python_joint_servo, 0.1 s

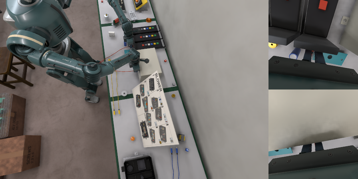R joints 81 15 -105 63 87 -65 35, 568 -85 49, 11 4 -99, 25 -97 -1, 11. L joints 74 31 -95 87 69 -74 74, 508 144 47, 13 4 -99, 24 -97 -1, 11. Torso joints 430. Base. Camera 559 -592 948, 1 35 -94, 100 7 3
right.servo_j([1.413, 0.264, -1.834, 1.096, 1.512, -1.138, 0.617])
right.gripper.move(0.011)
left.servo_j([1.288, 0.543, -1.658, 1.512, 1.202, -1.294, 1.287])
left.gripper.move(0.011)
torso.move(0.430)
base.move(0.000, 0.000, 0.000)

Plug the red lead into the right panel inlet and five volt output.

right.servo_j([1.405, 0.255, -1.830, 1.069, 1.488, -1.091, 0.608])
right.gripper.move(0.000)
left.servo_j([1.289, 0.541, -1.657, 1.494, 1.174, -1.275, 1.281])
left.gripper.move(0.000)
